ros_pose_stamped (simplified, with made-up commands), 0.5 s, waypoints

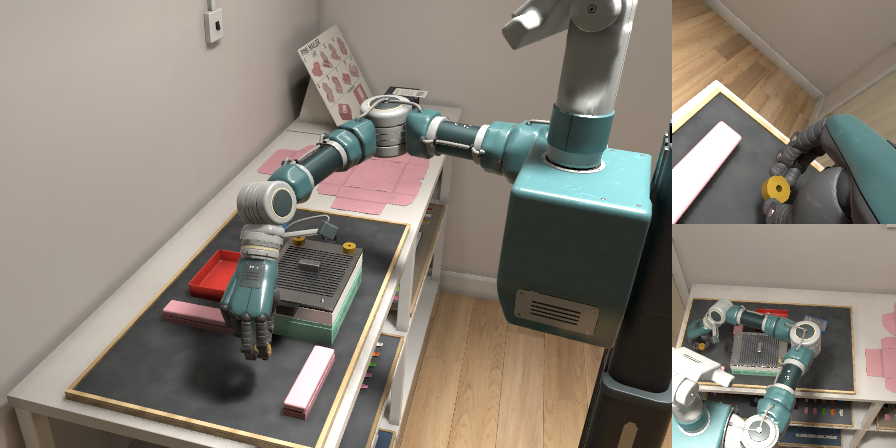R 440 170 93, -1 -1 -100, -22 98 -1, 18, tips 15 29 124, 23 62 125, 6 62 124, -10 42 56, -22 42 51. Base. Camera 21 855 743, 35 -81 -48, -91 -41 2
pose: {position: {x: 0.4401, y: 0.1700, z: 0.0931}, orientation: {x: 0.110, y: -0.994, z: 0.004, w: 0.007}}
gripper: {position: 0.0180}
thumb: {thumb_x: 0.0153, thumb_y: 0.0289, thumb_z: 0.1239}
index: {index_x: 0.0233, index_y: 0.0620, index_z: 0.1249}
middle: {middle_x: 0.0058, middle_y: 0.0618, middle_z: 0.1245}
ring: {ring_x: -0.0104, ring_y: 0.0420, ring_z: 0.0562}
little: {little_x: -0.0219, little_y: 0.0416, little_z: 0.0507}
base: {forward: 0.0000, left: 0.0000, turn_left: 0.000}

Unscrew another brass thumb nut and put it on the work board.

pose: {position: {x: 0.4131, y: 0.2221, z: 0.0464}, orientation: {x: -0.054, y: -0.998, z: 0.004, w: 0.005}}
gripper: {position: 0.0030}
thumb: {thumb_x: 0.0154, thumb_y: 0.0432, thumb_z: 0.1199}
index: {index_x: 0.0226, index_y: 0.0564, index_z: 0.1230}
middle: {middle_x: 0.0058, middle_y: 0.0554, middle_z: 0.1219}
ring: {ring_x: -0.0106, ring_y: 0.0422, ring_z: 0.0562}
little: {little_x: -0.0214, little_y: 0.0417, little_z: 0.0505}
